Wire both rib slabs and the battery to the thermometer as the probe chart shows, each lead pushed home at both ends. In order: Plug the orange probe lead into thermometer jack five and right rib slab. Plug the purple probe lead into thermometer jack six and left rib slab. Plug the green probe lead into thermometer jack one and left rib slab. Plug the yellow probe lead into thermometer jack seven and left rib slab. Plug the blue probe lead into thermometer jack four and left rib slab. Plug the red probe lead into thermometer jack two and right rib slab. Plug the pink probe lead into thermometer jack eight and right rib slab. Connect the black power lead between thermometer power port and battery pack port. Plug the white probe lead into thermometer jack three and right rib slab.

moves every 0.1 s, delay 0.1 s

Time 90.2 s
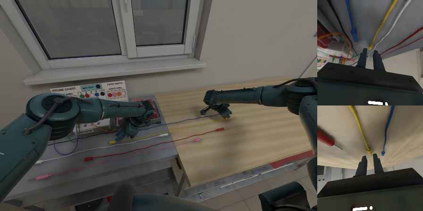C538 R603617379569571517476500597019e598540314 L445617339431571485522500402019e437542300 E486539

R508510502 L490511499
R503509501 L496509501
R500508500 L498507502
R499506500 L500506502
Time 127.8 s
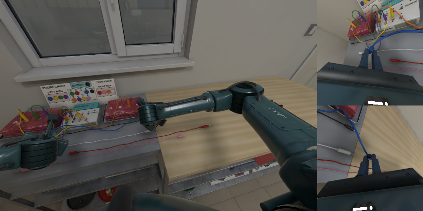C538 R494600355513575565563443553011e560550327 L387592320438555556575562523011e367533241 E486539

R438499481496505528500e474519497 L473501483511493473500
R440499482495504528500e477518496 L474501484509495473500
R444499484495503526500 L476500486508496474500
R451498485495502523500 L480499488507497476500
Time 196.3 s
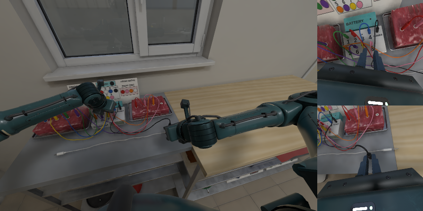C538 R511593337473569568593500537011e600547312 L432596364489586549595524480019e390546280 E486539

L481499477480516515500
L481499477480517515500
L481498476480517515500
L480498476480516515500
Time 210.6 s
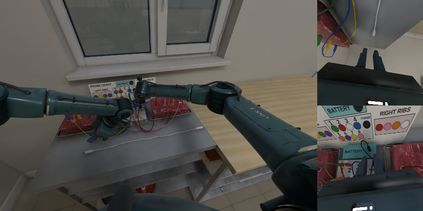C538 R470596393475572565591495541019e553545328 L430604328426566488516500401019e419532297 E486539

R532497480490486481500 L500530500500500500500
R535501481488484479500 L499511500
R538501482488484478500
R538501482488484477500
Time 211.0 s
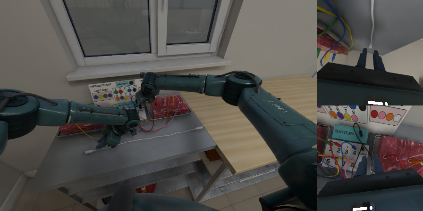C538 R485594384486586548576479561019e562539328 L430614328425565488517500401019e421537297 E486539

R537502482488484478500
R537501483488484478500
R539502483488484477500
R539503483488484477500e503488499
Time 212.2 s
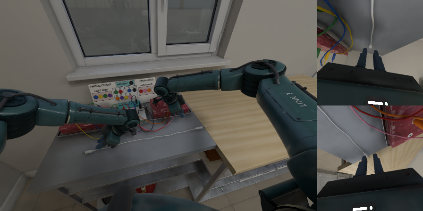C538 R534601363556581516490487599019e569533326 L430614328426566488516500401019e421537297 E486539

R523519491493490487500
R516523494495493491500
R508522496498497495500
R502517499500499498500
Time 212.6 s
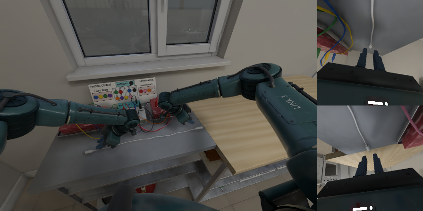C538 R544610359568571517475500597019e569536327 L430614328426566488516500401019e421537297 E486539

R500509500
R500504500
hold
hold
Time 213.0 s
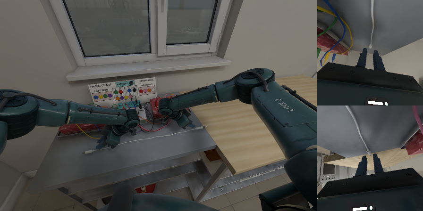C538 R544613359569571518475500597019e568538327 L430614328426566488516500401019e421537297 E486539

hold
hold
hold
L501500501
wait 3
R507502501 L492503498500498500500
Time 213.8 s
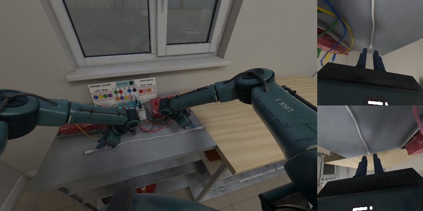C538 R544613359568571518475500597019e568538327 L431614328426566488516500401019e421537297 E486539

R515505502 L484505496500496500500
R521508502 L478508495500495500500
R523510503 L477509495500494500500
R520511503 L479511496500495500500
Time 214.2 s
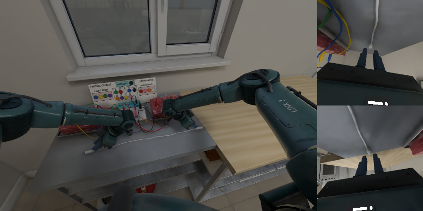C538 R551616360568571518475500597019e574539325 L423617327426566483522500403019e415539296 E486539

R514511502500500500495 L485511497500497500495
R509511501 L491511497500498500500
R504510500 L496509499
R501507500 L499507500
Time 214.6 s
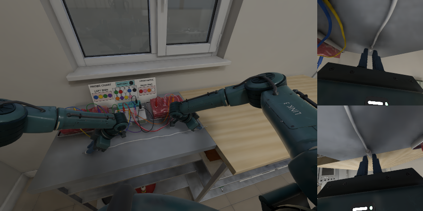C538 R557620361569571518475500597014e576541325 L418621325427566480527500404014e413542295 E486539

R500505500 L500506500
R500504500 L500504500
L500504500
R500503500
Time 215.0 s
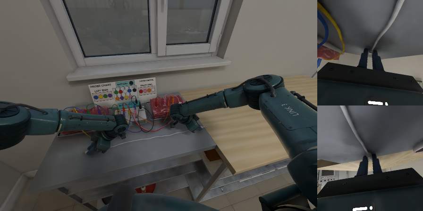C538 R557622361569570518475499597014e575542325 L417623326427565480527501404014e414543295 E486539

hold
hold
R500502500e498499501 L500503500
R500501500499500500486e498497501 L500502500500500499486e500497500
L500501500
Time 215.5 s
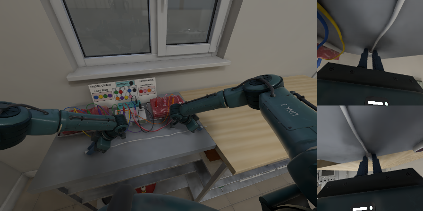C538 R557621361569570518475499597014e575541325 L417622326427565480527500404014e414542295 E486539

R500501500
hold
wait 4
R500500500
R499495499 L501496499
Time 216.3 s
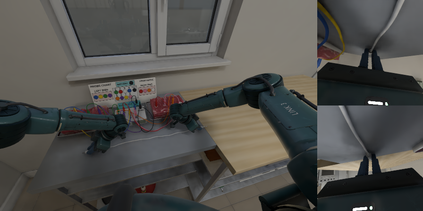C538 R557622361569570518475500597011e575541325 L417623326427566480527500404011e414542295 E486539

R499489497 L502490498
R499482492 L504482495
R499478488502501501500 L507477491502500501500
R499477487506501503500 L512477490507500501500
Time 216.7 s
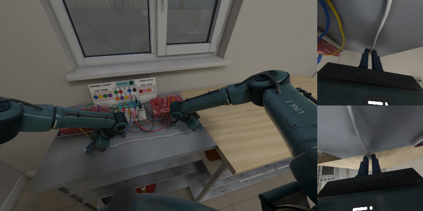C538 R556615358568571518475499597011e578537324 L419616323427566481527502404011e412537294 E486539

R499479489511501505500 L515479491512499501500
R499483496518501507500 L518483497518499501500
R498488502523501509500 L520488504524498501500e504488501
R496491506525502511500 L521492508527497499500e507488502
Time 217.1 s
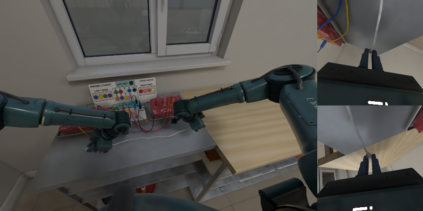C538 R555607356561571536478472593011e586533321 L427608322426568498528528408011e411531294 E486539

R496491508526502512500 L523493509528497497500e507492502
R496491509525503514500e513498493 L524493509527496494500
R495490509524504516500e515501492 L526493509527495491500
R495490508523505517500e515503492 L526494509526493488500
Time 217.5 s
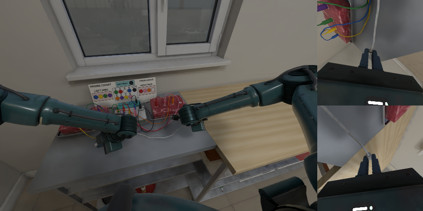C538 R553603359549564559492436576011e592533317 L438605326432570522537559429011e414528294 E486539

R496491507522506518500 L526494508524492486500
R495489508521507520500 L526494508522492483500
R495489507519508522500 L526494507520492481500
R496490506516509523500 L526495508519492479500
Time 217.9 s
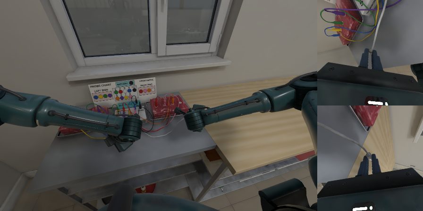C538 R551598362538556574522417552011e598536314 L449602329446574539561567457011e413529294 E486539

R496490506514510523500 L525495509517492478500
R495491507511510525500 L522496512514492476500
R495491507509510526500 L518497515513493474500
R495493507506511527500e510500491 L514498519512494473500e477510488
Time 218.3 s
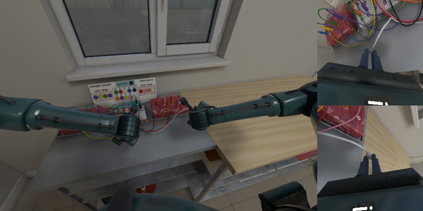C538 R549594365529555578558425532011e603539310 L459600334468580551585548479011e406533292 E486539

R494495508503510527500e509499492 L512498521510495473500e476510487
R493497509500509527500e511500490 L510497523509497474500e476512486
R492498509498508528500e511501489 L508494526508498475500
R491499509496507528500e512501488 L502490531506499480500
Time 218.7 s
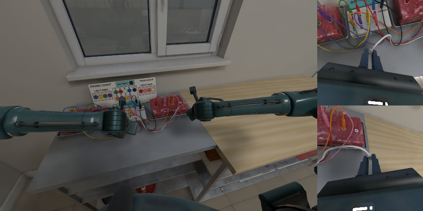C538 R546592369515564576587455520011e608538306 L463598345496579561598513489011e397538286 E486539

R491499510495505528500e512502487 L497485538504499486500
R490499515495503525500e509499491 L493481545503500492500
R490498523496502521500 L489480549501500497500
R488498535497502515500 L486484553
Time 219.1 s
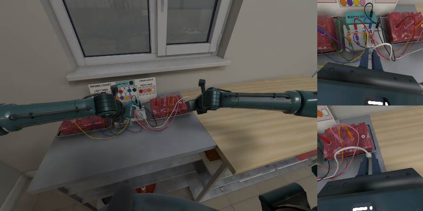C538 R542592376493570571598493517011e611538302 L460591364507576564599500490011e396537285 E486539

R487500543498501508500 L487492552
R487502547 L488504546501500500500e519505512
R488504547 L490514539e520509512
R490506539 L493524527e517513509
